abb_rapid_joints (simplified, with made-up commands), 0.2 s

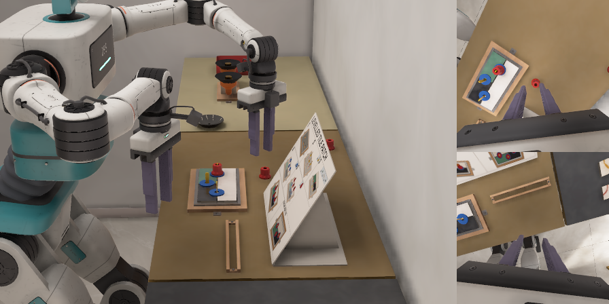R joints 94 58 -94 139 -89 88 -79, 295 -198 112, 0 0 -100, -33 -95 0, 51. L joints 97 37 -104 93 -85 80 13, 490 180 82, -1 0 -100, 67 74 0, 36. Torso joints 271. Base. Camera 578 -1612 822, -9 92 -39, 100 9 -1
T_ROB_R: MoveAbsJ [93.9,57.6,-93.6,139.4,-88.7,88.2,-79.3], v10, fine, tool0;
T_ROB_R: g_MoveTo 50.8;
T_ROB_L: MoveAbsJ [96.8,36.8,-104.3,93.4,-84.7,79.9,13.3], v10, fine, tool0;
T_ROB_L: g_MoveTo 36.1;
Set_torso [271.4];
Set_base [0.0,0.0,0.0];

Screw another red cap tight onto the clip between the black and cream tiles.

T_ROB_L: MoveAbsJ [97.3,35.9,-106.3,91.6,-84.4,78.2,26.2], v50, fine, tool0;
Set_base [-0.2,0.0,0.0];
